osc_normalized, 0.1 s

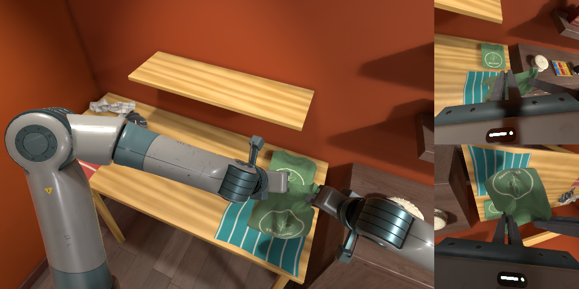R 554 -82 349, 53 35 -78, -1 91 41, 8. L 566 18 373, 67 -30 -68, 1 -91 41, 8. Base. Camera 101 13 983, 62 26 -74, 41 -91 2

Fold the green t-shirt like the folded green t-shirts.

[0.000, 0.000, 0.000, 0.000, 0.000, 0.000, 0.88, 0.000, 0.000, 0.000, 0.000, 0.000, 0.000, 0.90, 0.000, 0.000, 0.000]
